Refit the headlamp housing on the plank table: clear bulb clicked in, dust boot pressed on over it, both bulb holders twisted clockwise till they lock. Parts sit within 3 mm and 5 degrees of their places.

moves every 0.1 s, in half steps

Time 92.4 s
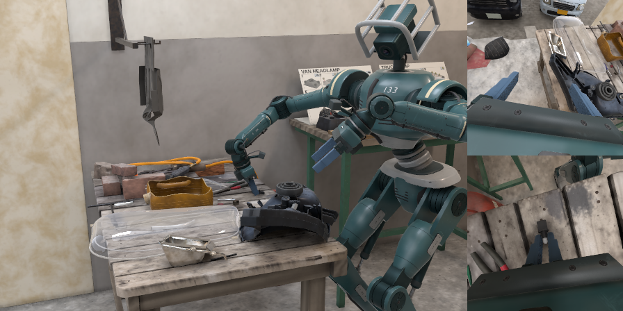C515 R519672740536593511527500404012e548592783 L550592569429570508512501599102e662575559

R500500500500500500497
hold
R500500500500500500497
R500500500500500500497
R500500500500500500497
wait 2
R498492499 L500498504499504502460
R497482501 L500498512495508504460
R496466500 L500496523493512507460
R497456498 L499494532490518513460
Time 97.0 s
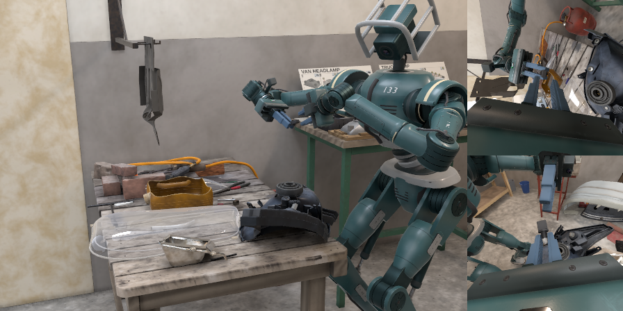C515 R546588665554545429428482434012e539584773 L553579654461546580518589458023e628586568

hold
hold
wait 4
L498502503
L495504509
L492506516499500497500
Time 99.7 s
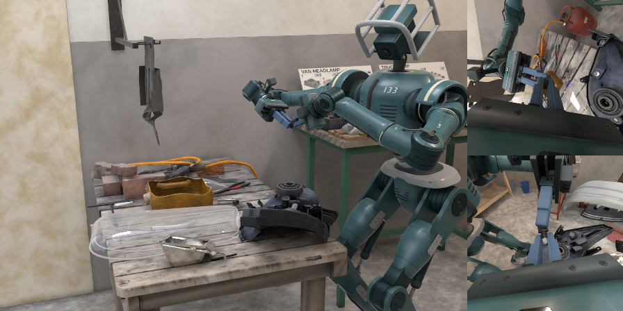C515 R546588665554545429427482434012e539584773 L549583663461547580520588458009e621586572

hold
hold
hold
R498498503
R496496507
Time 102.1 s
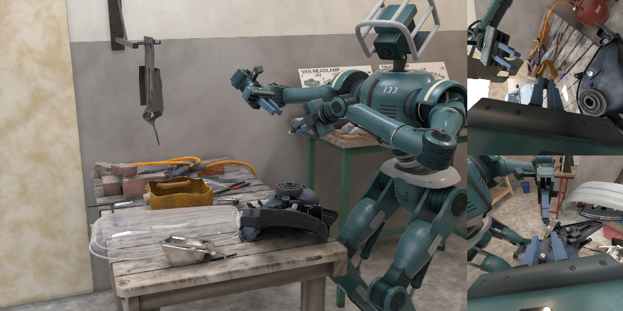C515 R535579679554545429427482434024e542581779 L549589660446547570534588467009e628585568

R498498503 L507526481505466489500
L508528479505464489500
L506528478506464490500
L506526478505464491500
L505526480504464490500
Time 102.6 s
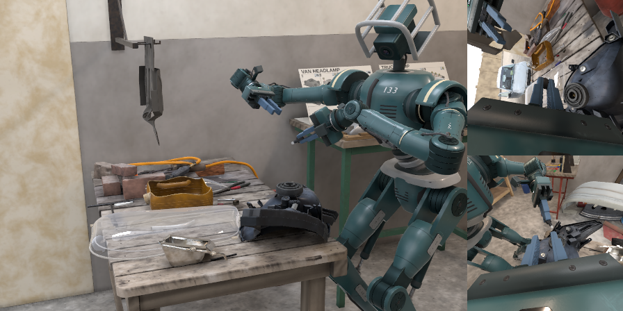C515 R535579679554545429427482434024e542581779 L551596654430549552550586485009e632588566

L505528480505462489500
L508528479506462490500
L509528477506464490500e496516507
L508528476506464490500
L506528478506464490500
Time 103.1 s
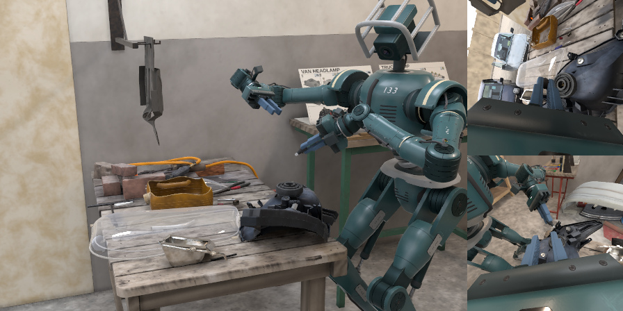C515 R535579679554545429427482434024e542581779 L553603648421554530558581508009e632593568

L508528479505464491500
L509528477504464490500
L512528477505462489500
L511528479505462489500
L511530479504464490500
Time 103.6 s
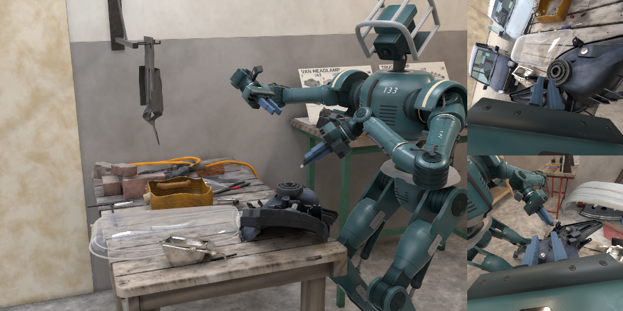C515 R535579679554545429427482434024e542581779 L556611642421561503558574534009e627599573

L510530476504464490500
L512530477506464490500
L511530479506464490500e479504515
L513530480505464489500e474488512
L514528478504464490500e475486510
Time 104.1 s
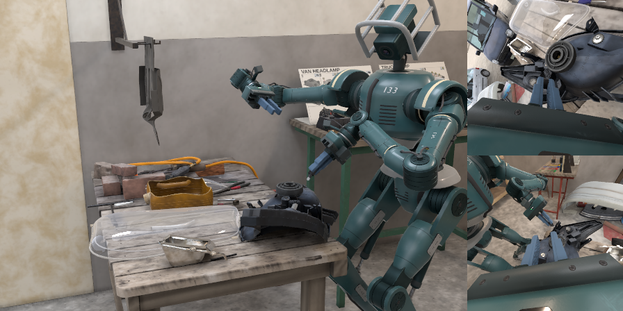C515 R535578679554545429427482434024e542581779 L559619636429568481549567556009e622602577

L514530478505464489500e477486507
L513536480505466491500e481488507
L510544480505472491500e490490505
L506552483504478493500e496492500
L502554485503486495500e499492497
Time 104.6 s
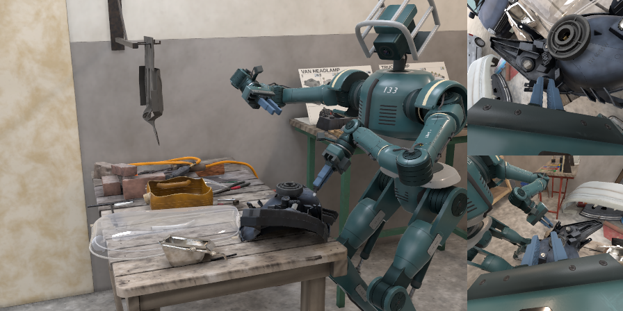C515 R535579679554545429427482434024e542581779 L562630630441573466537562570009e618599578

L499550490501494498500e500488496
L498542492e500484496
L498526496e498484496
L499516497501500498500e497488498
Le498494499
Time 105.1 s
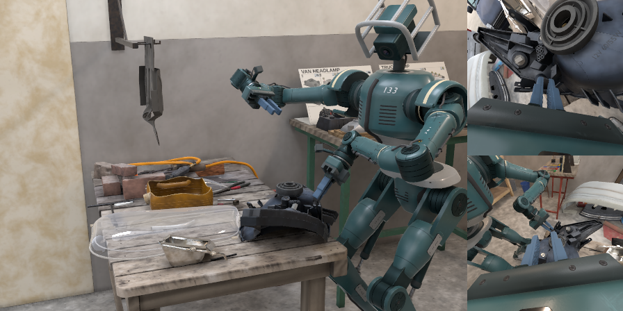C515 R535579679554545429427482434024e542581779 L561638629442574466536561570009e618596577

hold
L502500501
hold
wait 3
L499502497498500499500e496490500
L500504493497500501500e497486498
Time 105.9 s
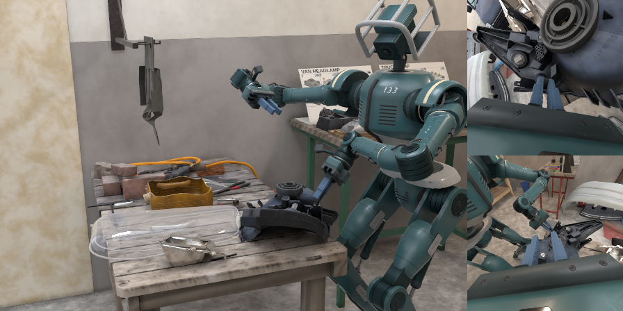C515 R535579679554545429427482434024e542581779 L561638628442574465536562570009e618595577

L497506489497500501500e498482496
L495510485497500501500e501484494
L495516485e503490495
L495516485
L496514488
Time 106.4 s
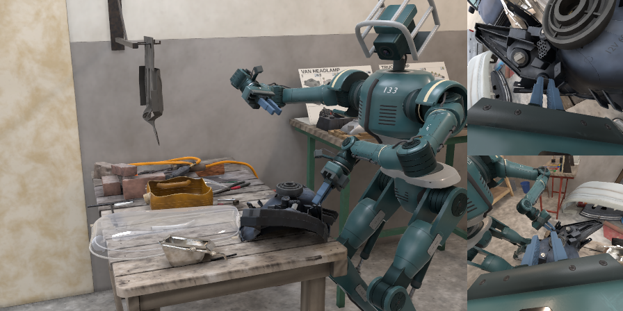C515 R535579679554545429427482434024e542581779 L560642625442573464536563569009e618592575

L495510492
L498506496
hold
hold
L500500500
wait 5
L498502499
L497502498
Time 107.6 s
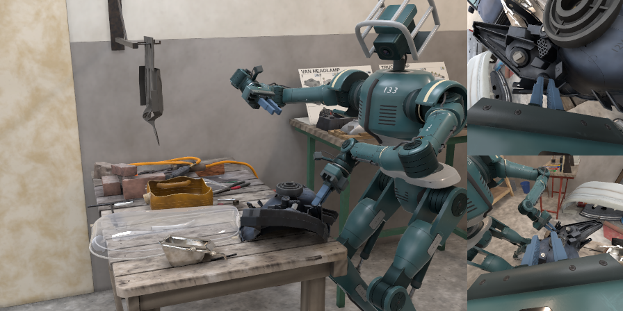C515 R535579679554545429427482434024e542581779 L560643624442573464536563569009e619592575

L498506496
L497506493
hold
hold
L500500500500498500500
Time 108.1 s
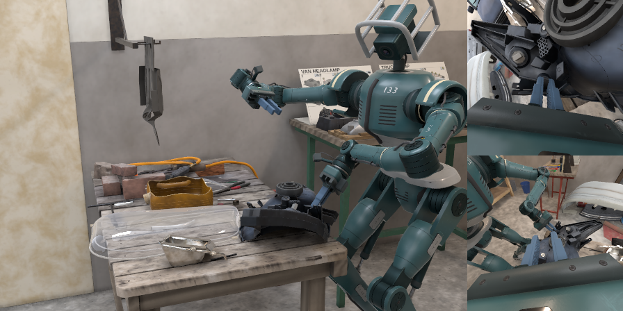C515 R535579679554545429427482434024e542581779 L559644623442573464536563569009e620593574

hold
hold
L499504497
L498506496
hold
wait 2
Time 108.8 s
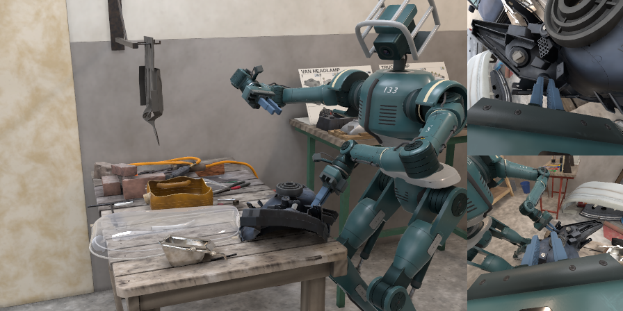C515 R535579679554545429427482434024e542581779 L559644623442573464535563569009e620593575

L500502500
L502498501
hold
hold
L498504499
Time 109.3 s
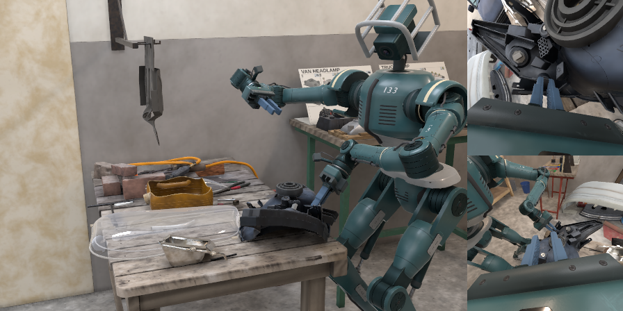C515 R535579679554545429427482434024e542581779 L559644623442573464535563569009e620593574

L498506496
L498506496
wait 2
L500502500
L502498501
L502498501501500498500
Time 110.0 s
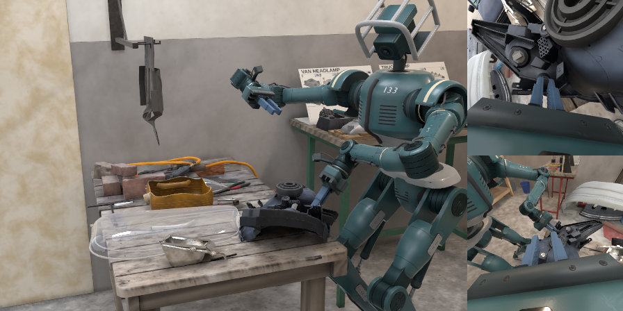C515 R535579679554545429427482434024e542581779 L559644623442573464535563569009e620593575

hold
L498502499
L498506496
L498506496
hold
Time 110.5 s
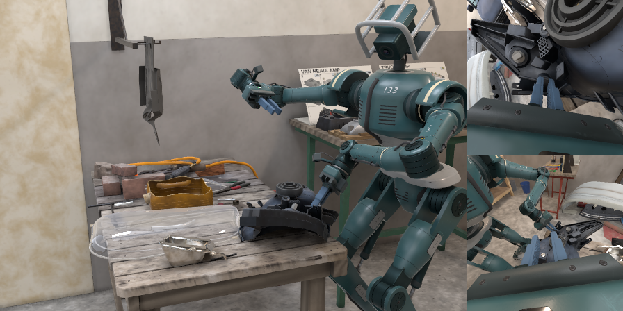C515 R535578679554545429427482434024e542581779 L559644623442573464536563569009e620593574

hold
L500502500
L502498501
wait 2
L499502497
L498506496
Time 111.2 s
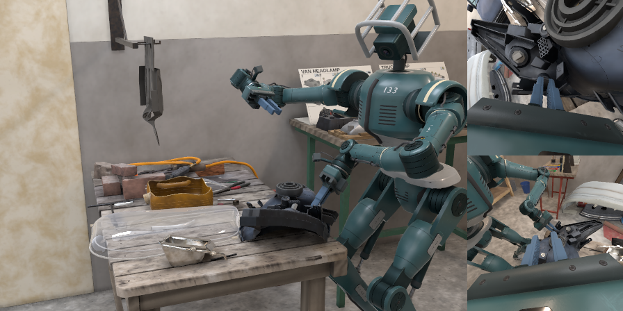C515 R535579679554545429427482434024e542581779 L559644623442573464536562570009e620593574

L498506496
hold
hold
L501502498
L502498501
hold
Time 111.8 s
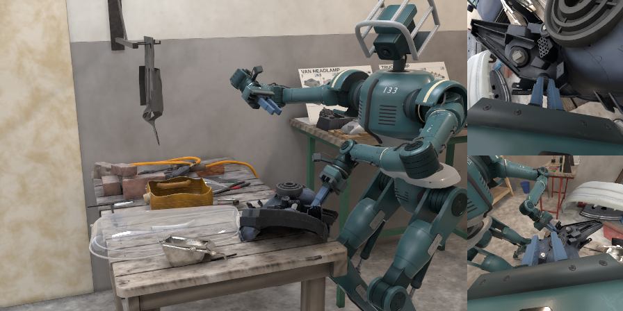C515 R535579679554545429427482434024e542581779 L559644623442573464536562570009e620593574

hold
L499502497
L498506496
hold
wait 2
L501502498
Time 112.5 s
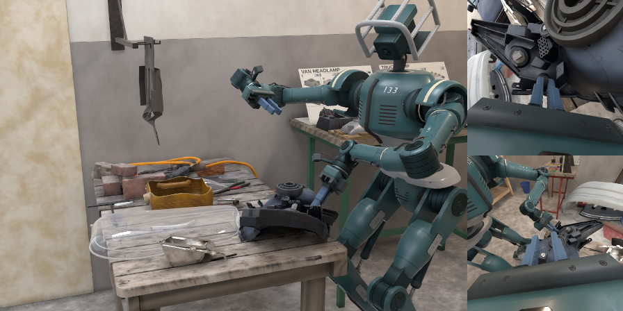C515 R535579679554545429427482434024e542581779 L559644623442573464536563569009e620593574

L502500501
L502498501
hold
L501502498
L498506496
hold
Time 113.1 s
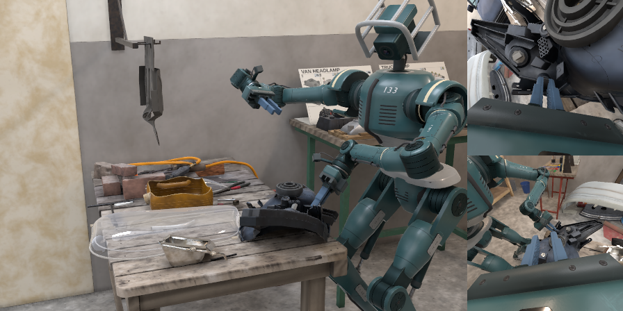C515 R535578679554545429427482434024e542581779 L559644623442573464536563569009e620593574

L498506496
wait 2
L501502498
L502500501
L502498501
hold
L499502497
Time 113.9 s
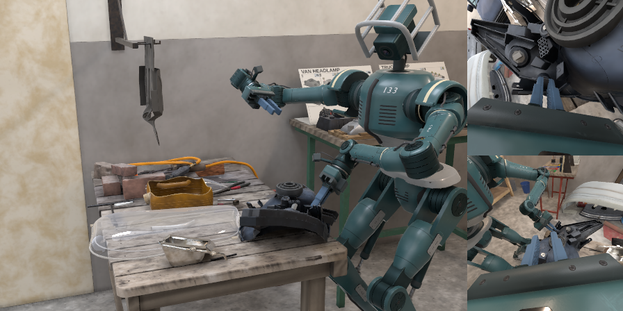C515 R535579679554545429427482434024e542581779 L559644623442573464536562570009e620593574

L498506496
hold
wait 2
L501502498
L502500501
L502498501
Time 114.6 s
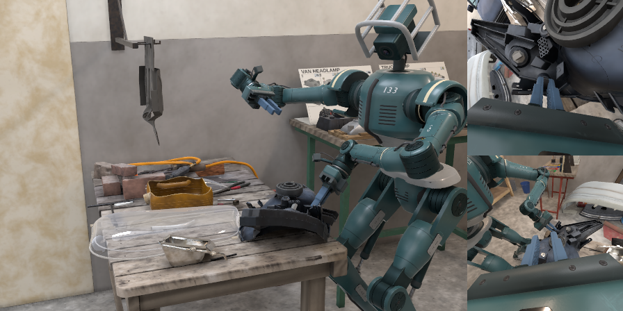C515 R535579679554545429427482434024e542581779 L559644623442573464536563569009e620593574

hold
L500502500
L498506496
hold
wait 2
L501502498
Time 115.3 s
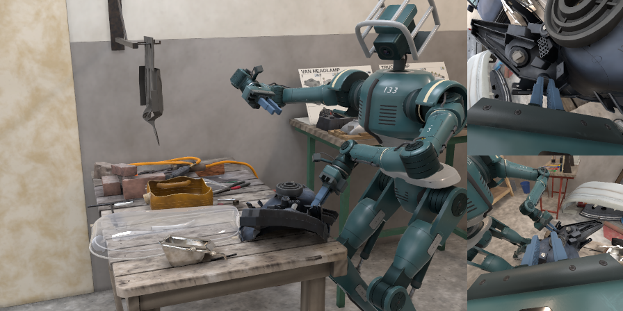C515 R535579679554545429427482434024e542581779 L559644623442573464536563569009e620593574

L502500501
hold
hold
L500502500
L499506497
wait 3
L501502498501498498500
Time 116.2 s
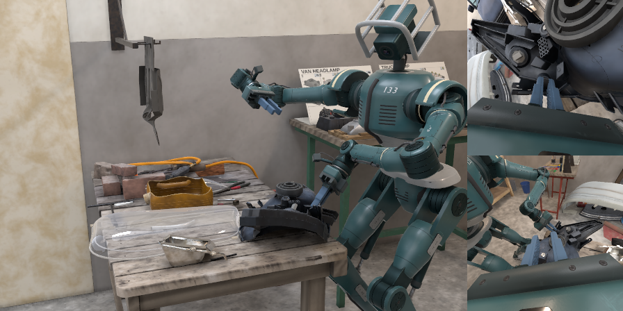C515 R535579679554545429427482434024e542581779 L559644623442573464535563569009e620593574

L502500501
hold
hold
L501502498
L499506497
hold
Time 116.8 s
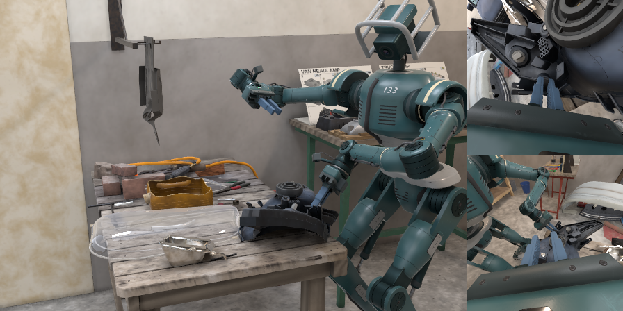C515 R535579679554545429427482434024e542581779 L559644623442573464535562570009e620593574

hold
L499506497
hold
hold
L501504498
L502500501
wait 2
L501504498
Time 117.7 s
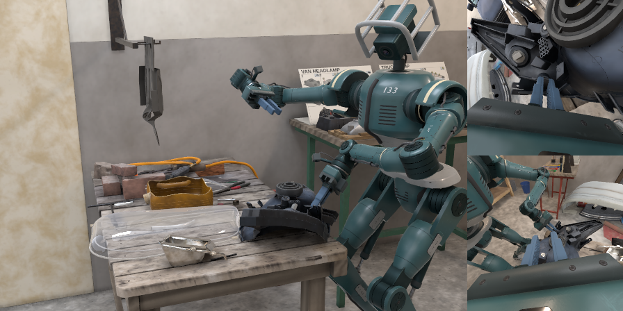C515 R535579679554545429427482434024e542581779 L559644623442573464535562570009e620593575

L499506497
hold
hold
L500506496
hold
hold
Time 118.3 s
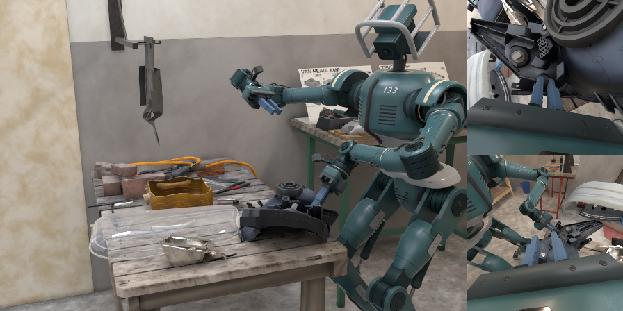C515 R535579679554545429427482434024e542581779 L559644622442573464535562570009e620593574

hold
L501502498
L499504497
L499506497
L499506497499502497500
L499506497499506494500
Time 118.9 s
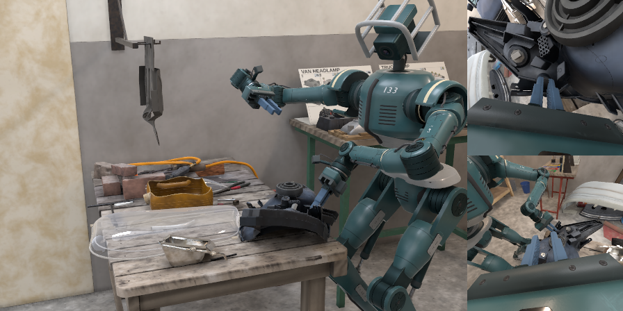C515 R535579679554545429427482434024e542581779 L558645622442573464536562569009e621593574

L499506497497510493500
L499506497495514490500
L499506497492518486500
L499506497492520483500
L499506497493522481500
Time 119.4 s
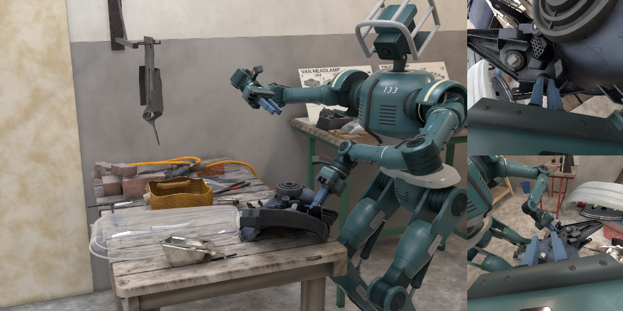C515 R535579679554545429427482434024e542581779 L558645622445577467550562560009e620590573

L499506497493524481500
L499506497492524483500
L499506497490522482500
L499506497490522482500
L499506497492522483500
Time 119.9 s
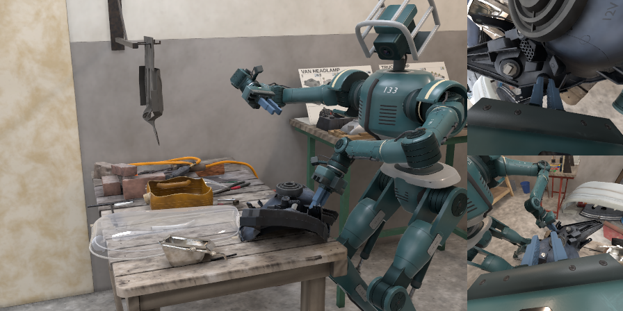C515 R535579679554545429427482434024e542581779 L558645622451583472570556543009e620585572

L498506496492522483500
L498506496492520483500e493480500
L498506496492518486500
L499506497494518487500
L499506497494516487500
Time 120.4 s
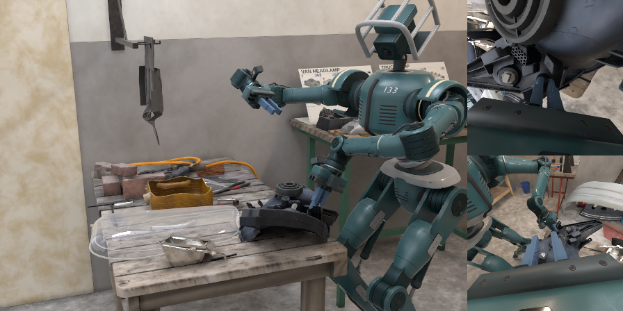C515 R535579679554545429427482434024e542581779 L558645622457587475583549526009e618580573

L499506497494514487500
L499506497495514490500
L499506497495514490500
L499506497495512490500
L499506497495508492500
